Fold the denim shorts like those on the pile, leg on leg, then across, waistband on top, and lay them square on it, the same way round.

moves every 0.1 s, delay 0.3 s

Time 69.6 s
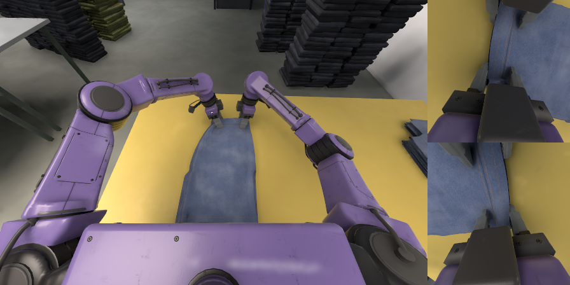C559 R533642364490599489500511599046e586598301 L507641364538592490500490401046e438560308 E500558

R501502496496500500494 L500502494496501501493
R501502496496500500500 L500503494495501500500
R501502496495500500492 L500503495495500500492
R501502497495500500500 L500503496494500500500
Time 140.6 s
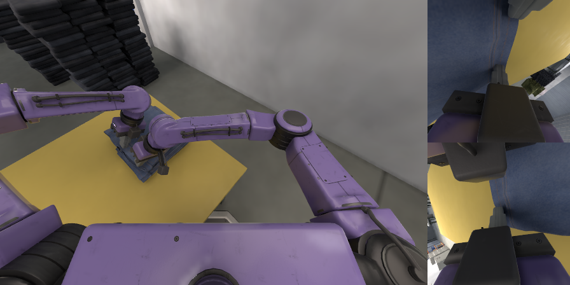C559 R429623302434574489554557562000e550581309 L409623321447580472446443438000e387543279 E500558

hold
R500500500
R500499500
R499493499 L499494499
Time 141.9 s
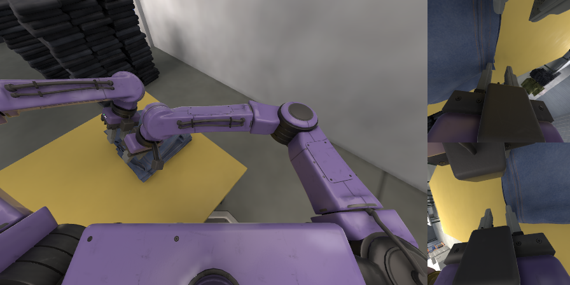C559 R429610302434574489554557562031e549575309 L409611321448580472446443438030e388538275 E500558

R515465508503500497500e508481499 L504465519503500498500
R517467510503500497513 L505467521503500497512
R518470511503500497500 L506469522503500497500
R517471511503499497511 L506471522503500497511
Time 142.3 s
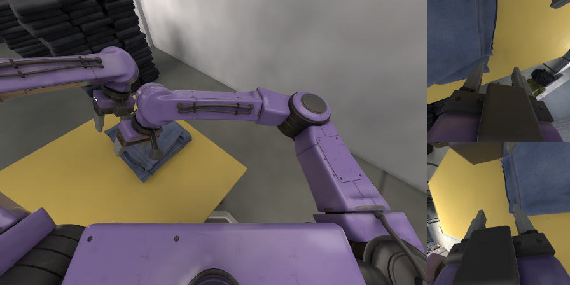C559 R433598304436577492556554563063e551567309 L410599326450583474444447436063e390533274 E500558

R516473511503500498500 L505473521503500498500
R515475510503500498507 L504475519503500498508
R513478508503500498500e505490498 L504479516503500498500
R511482507502500498500e504492498 L504482514
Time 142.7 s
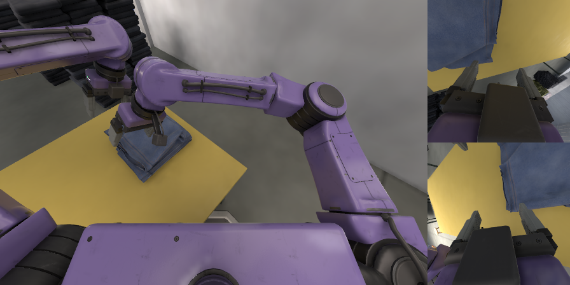C559 R439587308439579494557549566087e555561308 L412588333453585477443451434086e394529274 E500558

R507488504 L502489509502500499500
L501494505
hold
hold
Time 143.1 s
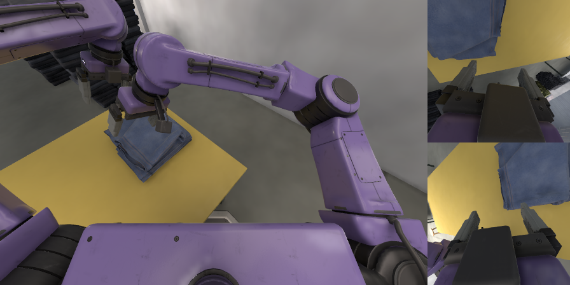C559 R444580311441580497558546567094e557556308 L413580339455587480442454433094e398527276 E500558

hold
hold
hold
hold
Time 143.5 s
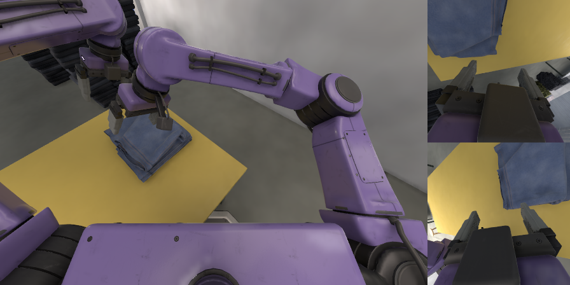C559 R444579311441581497559546567094e558555307 L413579340455587480442455433094e399527276 E500558

hold
hold
hold
hold
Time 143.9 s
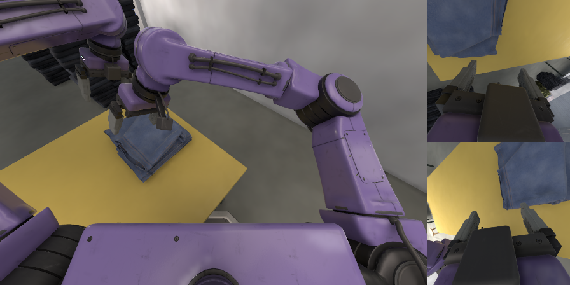C559 R444579311441581497559546567094e558555307 L413579340455587480442455433094e399527276 E500558

hold
hold
hold
hold
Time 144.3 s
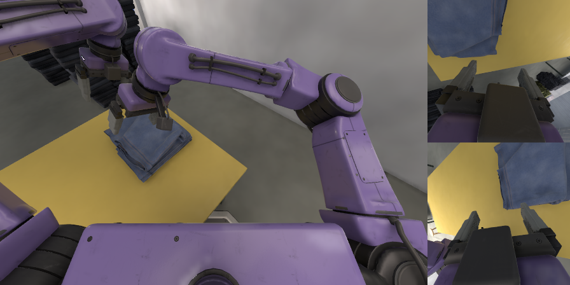C559 R444579311441581497559546567094e558555307 L413579340455587480442455433094e399527276 E500558

done
